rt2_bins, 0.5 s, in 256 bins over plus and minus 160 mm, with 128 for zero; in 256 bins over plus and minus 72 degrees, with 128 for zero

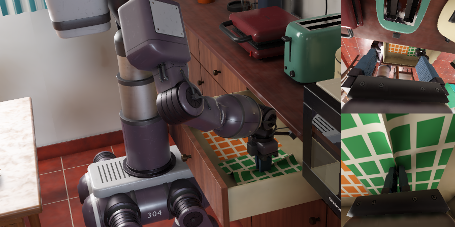R 331 -343 713, 1 0 -100, 13 -99 0, 9. L 545 -76 1181, 0 0 -100, 0 -100 0, 94. Camera -241 -1704 1670, 19 87 -45, 96 -26 -10

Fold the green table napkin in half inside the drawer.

0 126 128 130 128 128 128 245 128 128 128 128 128 128 0
